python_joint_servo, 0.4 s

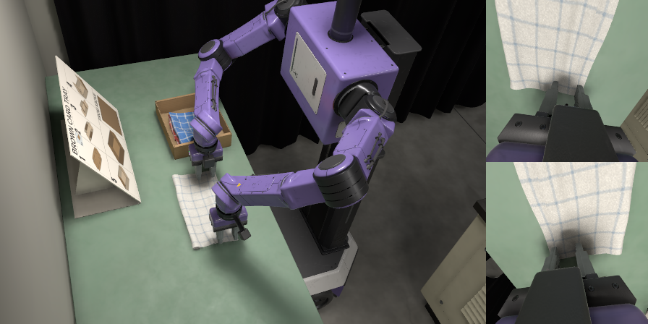R joints 53 16 104 95 -86 -116 23, 426 13 15, 1 0 -100, 100 -2 1, 34. L joints 115 47 32 113 -72 -57 -19, 430 253 15, -1 0 -100, -100 2 1, 34. Torso joints 762. Base. Camera 699 940 1185, -26 -60 -75, -94 32 7
right.servo_j([0.932, 0.282, 1.814, 1.657, -1.506, -2.029, 0.400])
right.gripper.move(0.034)
left.servo_j([2.012, 0.817, 0.564, 1.981, -1.259, -0.992, -0.338])
left.gripper.move(0.034)
torso.move(0.762)
base.move(0.000, 0.000, 0.000)

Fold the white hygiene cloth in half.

right.servo_j([0.919, 0.281, 1.822, 1.667, -1.507, -2.045, 0.411])
left.servo_j([2.014, 0.819, 0.558, 1.990, -1.264, -0.990, -0.332])
torso.move(0.761)
